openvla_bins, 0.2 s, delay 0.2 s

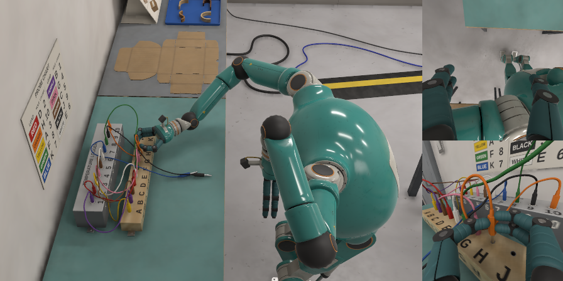R -276 17 1959, -82 40 -40, -57 -58 58, 5, tips 0 -12 129, 12 10 130, -12 10 130. L 160 143 1452, 0 72 69, 4 -69 72, 126, tips 0 75 145, 12 -74 147, -12 -74 147. Base. Camera 1449, 0 -73 -69

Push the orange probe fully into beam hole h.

128 133 133 128 128 128 0 128 128 128 128 128 128 128 128 128 128 128 128 128 128 128 255 128 128 128 128 128 128 128 128 128 128 128 128
